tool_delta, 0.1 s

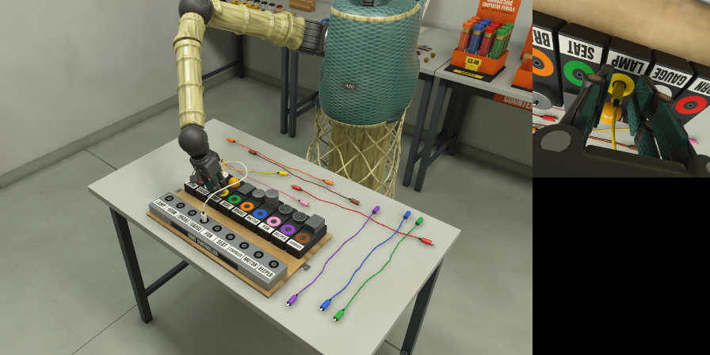R -177 942 1204, 21 95 23, -76 1 65, 30. Base. Camera 1034, -1 60 80, 100 1 0

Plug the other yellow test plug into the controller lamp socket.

R483502458504505512500 B500500500
